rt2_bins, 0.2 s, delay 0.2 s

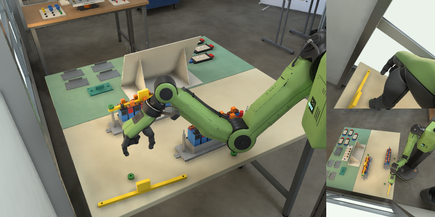R 609 -30 215, 0 -1 -100, 90 43 0, 44, tips 15 7 124, 15 87 125, 7 44 74, -10 40 66. Base. Camera 439 625 879, 10 -79 -60, -99 -10 -4

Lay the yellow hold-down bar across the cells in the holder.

0 128 128 113 128 128 128 140 128 128 128 128 128 128 128 128 128 128 128 128 128 128 128
